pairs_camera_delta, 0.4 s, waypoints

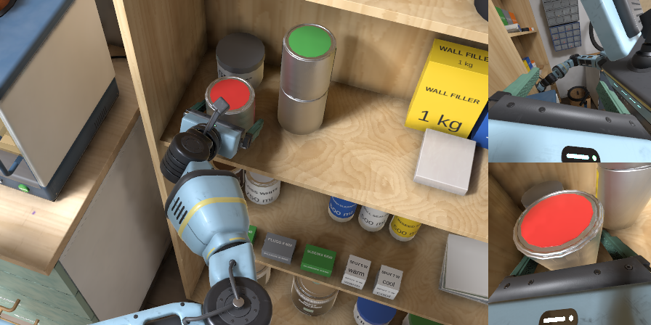R -25 -96 1188, 37 -43 82, 90 37 -22, 109. L -564 -168 843, 88 44 -20, -46 88 -11, 110. Camera 992, 0 -54 -84

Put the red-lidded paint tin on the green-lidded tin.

R: position x=+0 y=-1 z=-2 grip=-29 | L: position x=+0 y=+0 z=+0
